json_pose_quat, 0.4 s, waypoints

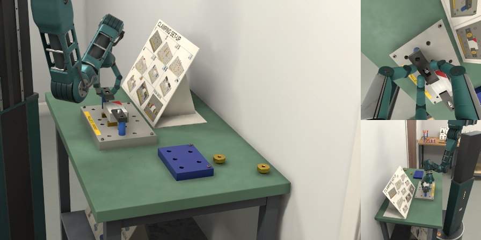R 13 349 102, 7 5 -100, 96 -28 5, 27, tips 0 -18 149, 27 15 153, -14 8 148. Base. Camera 1056 -1236 787, -40 83 -38, 90 44 3
{"arm": {"position": [0.013, 0.349, 0.102], "rotation": [0.001, -0.799, -0.600, -0.042], "gripper": 0.027, "thumb": [0.000, -0.018, 0.149], "index": [0.027, 0.015, 0.153], "middle": [-0.014, 0.008, 0.148]}, "base": [0.000, 0.000, 0.000]}

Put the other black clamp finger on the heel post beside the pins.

{"arm": {"position": [0.013, 0.349, 0.092], "rotation": [0.002, -0.798, -0.601, -0.043], "gripper": 0.012, "thumb": [0.000, -0.015, 0.147], "index": [0.009, 0.005, 0.145], "middle": [-0.008, 0.005, 0.145]}, "base": [0.000, 0.000, 0.001]}
